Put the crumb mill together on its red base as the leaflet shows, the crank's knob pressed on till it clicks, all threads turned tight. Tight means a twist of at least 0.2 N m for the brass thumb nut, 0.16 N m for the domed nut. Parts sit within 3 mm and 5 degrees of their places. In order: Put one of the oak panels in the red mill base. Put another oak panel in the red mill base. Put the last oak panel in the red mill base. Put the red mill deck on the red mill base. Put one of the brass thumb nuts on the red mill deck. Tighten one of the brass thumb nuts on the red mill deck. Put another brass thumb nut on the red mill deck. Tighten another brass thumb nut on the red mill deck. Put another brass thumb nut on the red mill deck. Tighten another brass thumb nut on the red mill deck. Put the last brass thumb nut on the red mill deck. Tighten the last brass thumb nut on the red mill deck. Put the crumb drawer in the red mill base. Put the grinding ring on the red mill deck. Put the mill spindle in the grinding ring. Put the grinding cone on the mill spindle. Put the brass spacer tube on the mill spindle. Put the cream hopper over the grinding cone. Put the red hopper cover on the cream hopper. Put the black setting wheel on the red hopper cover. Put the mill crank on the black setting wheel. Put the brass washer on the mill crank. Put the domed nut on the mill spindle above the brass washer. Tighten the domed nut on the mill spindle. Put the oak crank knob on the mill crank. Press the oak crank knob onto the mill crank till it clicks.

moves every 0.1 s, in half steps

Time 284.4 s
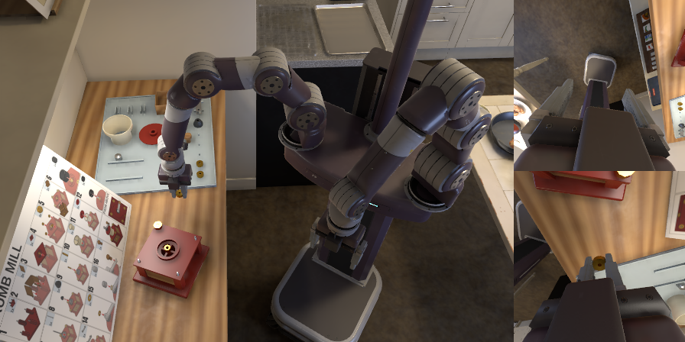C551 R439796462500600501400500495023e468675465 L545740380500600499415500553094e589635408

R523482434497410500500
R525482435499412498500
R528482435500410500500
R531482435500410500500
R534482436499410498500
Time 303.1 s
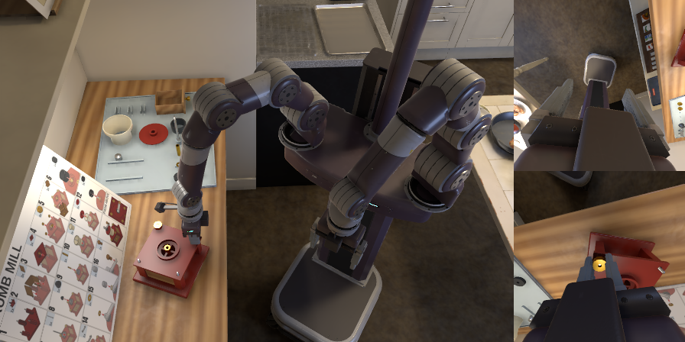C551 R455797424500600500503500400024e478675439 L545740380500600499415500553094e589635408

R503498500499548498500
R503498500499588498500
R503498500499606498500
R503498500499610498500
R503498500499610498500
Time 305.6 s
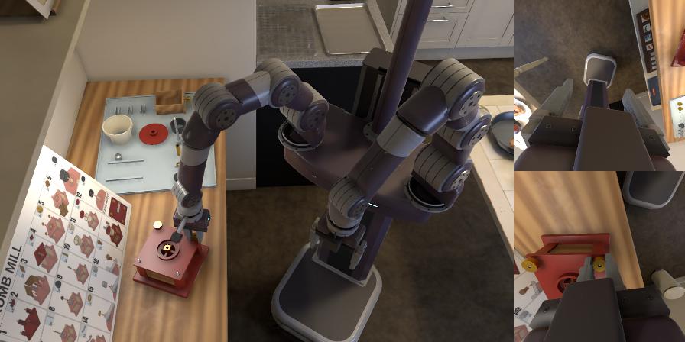C551 R454797424499600501596501473024e478675439 L545740380500600499415500553094e589635408

R504498499499602498500
R504498499499562498500
R504496499500520500500
hold
R503496500500500500500
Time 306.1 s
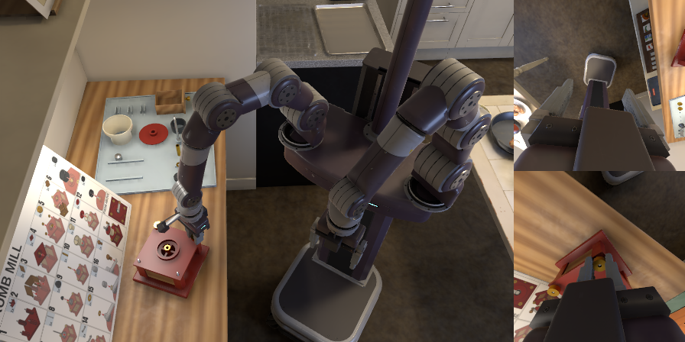C551 R454797424500600501572501430024e478675439 L545740380500600499415500553094e589635408

R503496500500500500510
R503496500500500500508
hold
hold
R503500500500492500500
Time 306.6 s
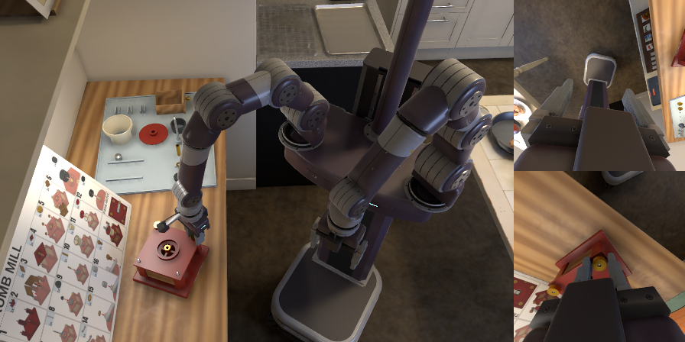C551 R455797424500600501572501430032e478675439 L546740380500600499415500553094e589635408

R503500500500452500500
R504498502500412500500
R502496503501394502500
R501498502501390502500
R503498500500390500500
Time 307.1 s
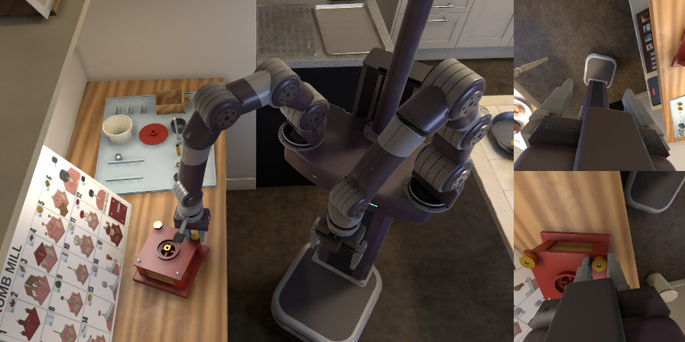C551 R455797425499600501600501501032e478675439 L545740380500600499415500553094e589635408

R501498502500390500500
R501498502501390502500
R501498502501390502500
R502498499501390502500
R502498499501390502500
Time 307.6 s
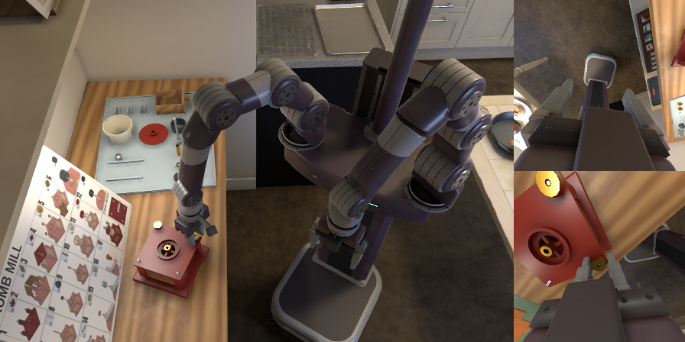C551 R454797424499600500548501588032e478675439 L545740380500600499415500553094e589635408

R503498500501390502500
R501498502502392499500
R501496502502392499500
R502496499501390502500
R502498499501390502500
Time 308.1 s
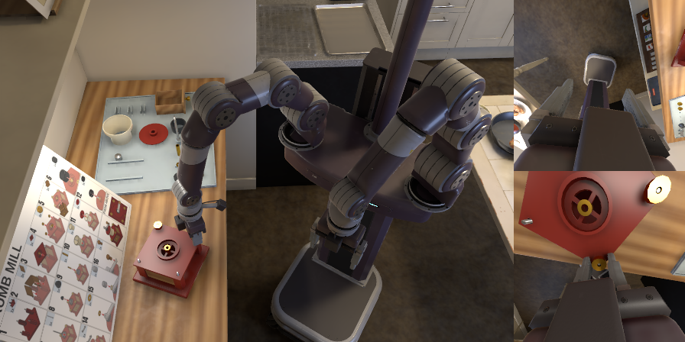C551 R454797424500600499448500585032e477674439 L545740380500600499415500553094e589635408

R503498500501390502500
R503498500501390502500
R503498500501392502500
R503498500501390502500
R503498500501390502500
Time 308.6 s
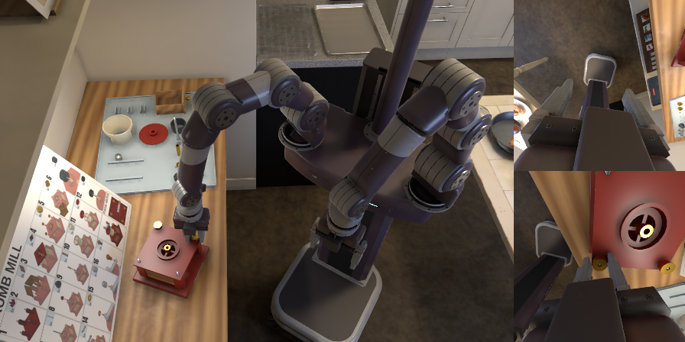C551 R454797424500600499400500496032e477675439 L545740380500600499415500553094e589635408

R504498502501392502500
R504498502501390502500
R503498500501392502500
R503498500503390500500
R504498502503390500500
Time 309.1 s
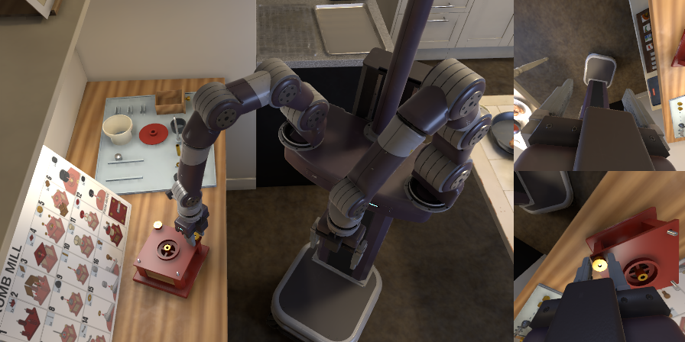C551 R455797424500600500454500411032e478675439 L545740380500600499415500553094e589635408

R503498500500398500500
R503498500500436500500
hold
hold
hold
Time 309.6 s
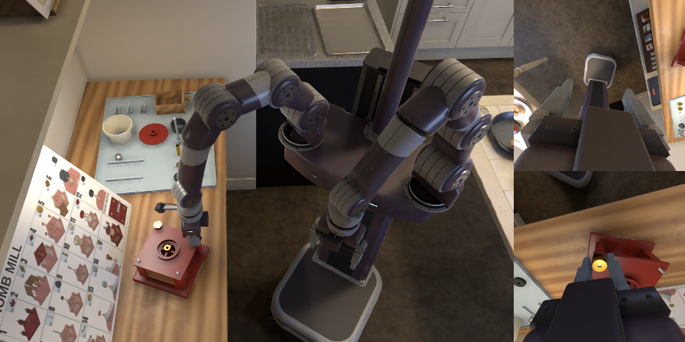C551 R455797424500600501502500400032e478675439 L545740380500600499415500553094e589635408

R501498502498500501495
hold
R503498500500500500495
hold
R503498500500500500495
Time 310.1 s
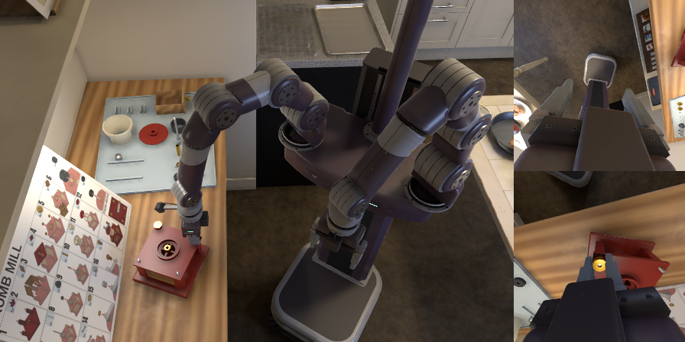C551 R455797424500600500502500400024e478675439 L545740380500600499415500553094e589635408

hold
R503498500500526500500
R503498500500570500500
R503498500499600498500
R503498500499608498500
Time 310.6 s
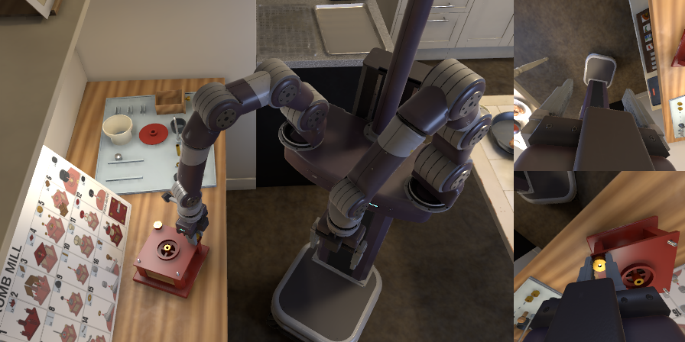C551 R455797424500600500448500415024e477675439 L545740380500600499415500553094e589635408

R503498500499610498500
R501498502499610498500
R501498502497610500500
R501498502497610500500
R501498502499608498500
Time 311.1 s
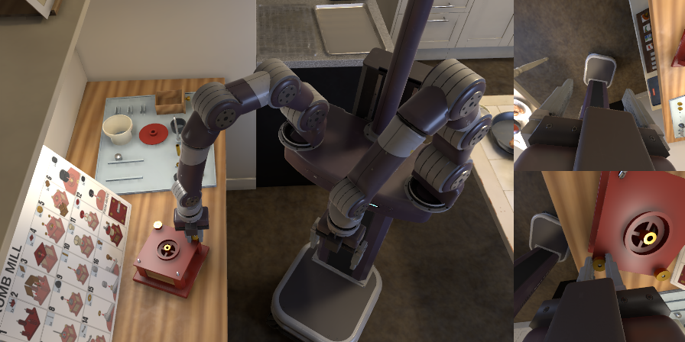C551 R454797424500600499400500504024e477675439 L545740379500600499415500553094e589635408

R501498502499610498500
R502498503499610498500
R502498503499610498500
R502498503499608498500
R502498503499608498500
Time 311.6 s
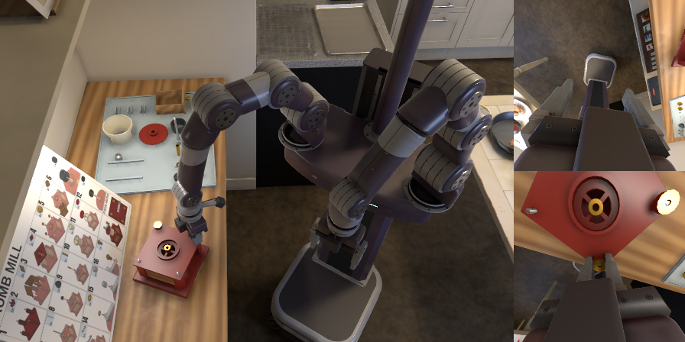C551 R454797424499600500453500588024e477675439 L545740379500600499415500553094e589635408

R502498503499610498500
R502498503497610500500
R504498502497610500500
R504498502497610500500
R504498502497608500500
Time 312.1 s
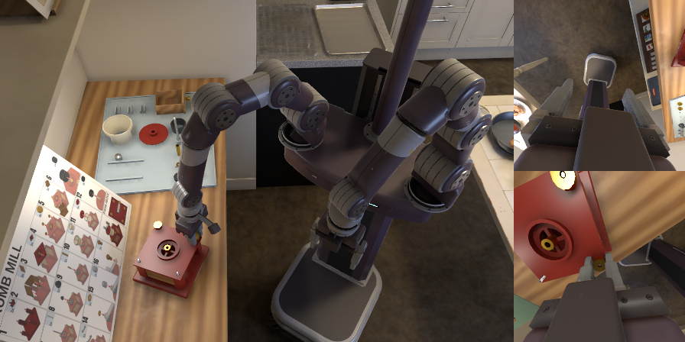C551 R454797424499600500554500584024e477675438 L545740380500600499415500553094e589635408

R504498502497610500500
R504498502497610500500
R504496502497610500500
R504496502497610500500
R506496501497610500500
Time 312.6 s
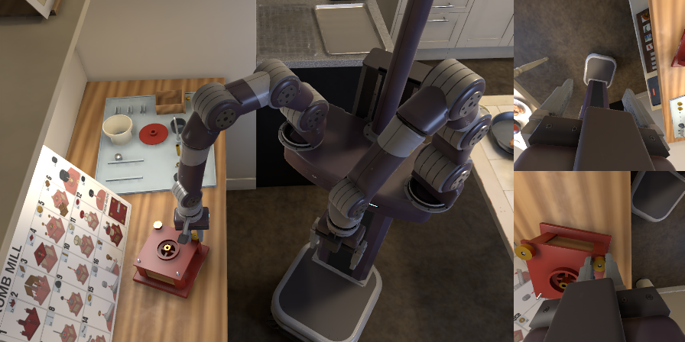C551 R454797424499600500600501505024e477675439 L545740380500600499415500553094e589635408

R506498501499608498500
R506498501499610498500
R506498501500586500500
R504496502500540500500
hold
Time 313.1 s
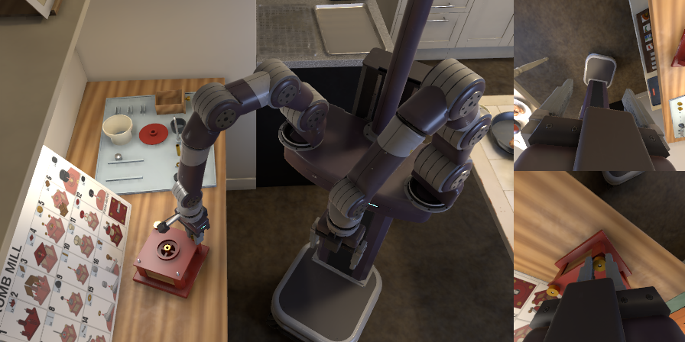C551 R454797424500600501572501431023e477675439 L545740380500600499415500553094e589635408

hold
hold
R503496500500500500510
R503496500500500500508
hold
R503498500
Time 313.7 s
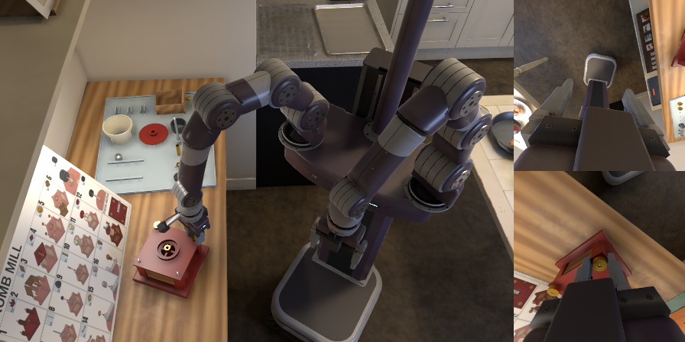C551 R455797425500600501572501431031e477675439 L546740380500600499415500553094e589635408

R503500500500474500500
R503498500500430500500
R501498502500400500500
R501498502501392502500
R501498502501390502500
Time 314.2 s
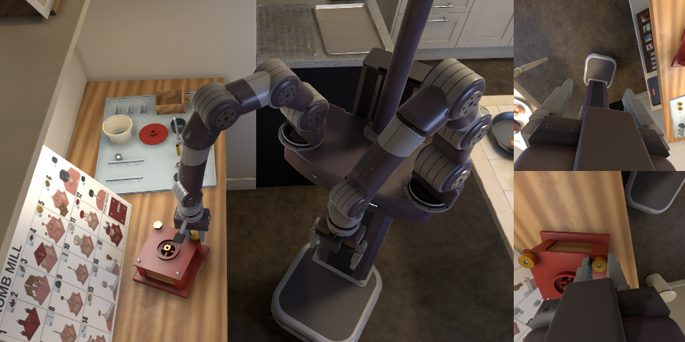C551 R455797425499600501600501502031e477675439 L545740380500600499415500553094e589635408

R501496502500390500500
R501498502500392500500
R500498500501390502500
R502498499501390502500
R503498500501392502500
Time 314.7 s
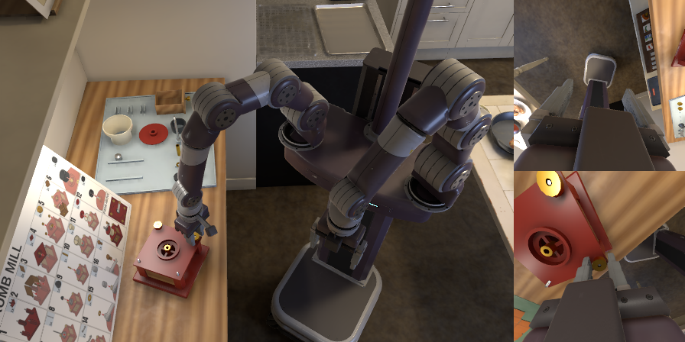C551 R454797424499600500548501588031e477675439 L545740380500600499415500553094e589635408

R503498500500390500500
R503496500500390500500
R501498502501392502500
R500498500501390502500
R502498499501390502500
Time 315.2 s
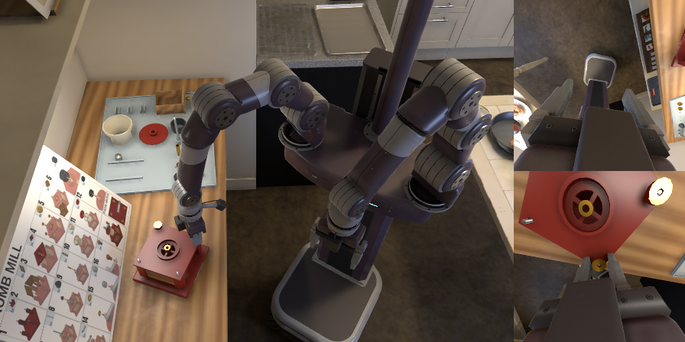C551 R454797424500600499446501584031e477675439 L545740380500600499415500553094e589635408

R503498500501392502500
R503498500501392502500
R503498500501390502500
R504498499501392502500
R506498501501390502500
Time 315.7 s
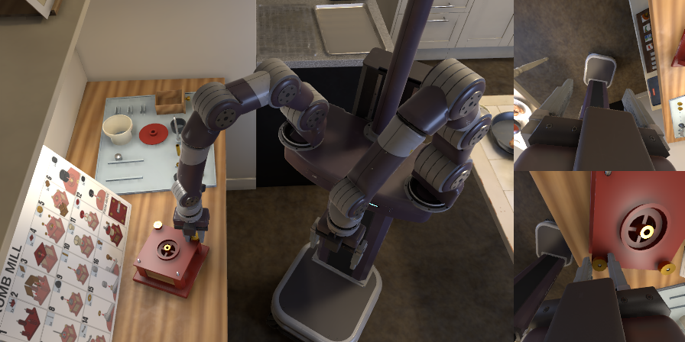C551 R454797424500600499400500495031e477675439 L545740380500600499415500553094e589635408

R504498502501390502500
R503498500501392502500
R503498500501392502500
R503498500501392502500
R503498500501390502500
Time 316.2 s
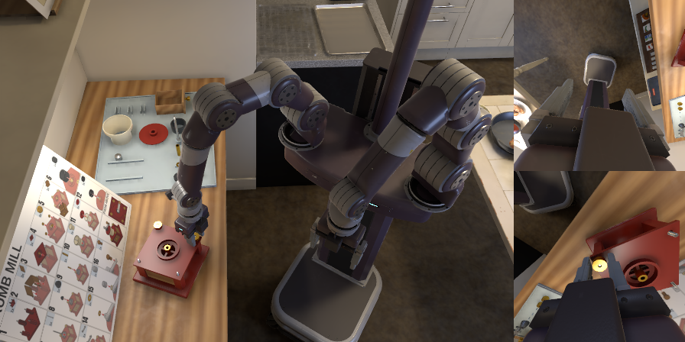C551 R455797424500600500455500411031e478675439 L545740380500600499415500553094e589635408

R504498502501390502500
R502496503501416502500
R501496502500462500500
R503498500
R503498500500500500500
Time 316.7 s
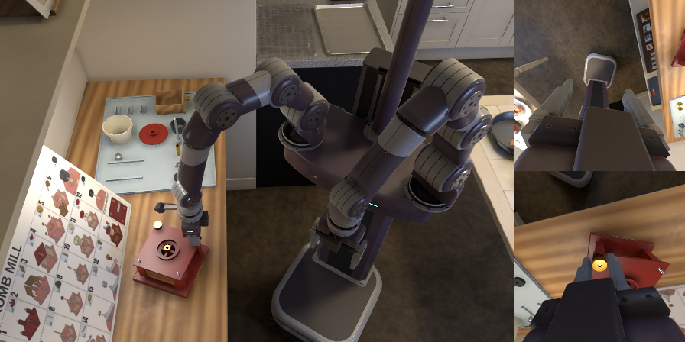C551 R455797424500600500503500400031e478675439 L545740380500600499415500553094e589635408

hold
hold
R503498500500500500495
hold
R501498502500500500495
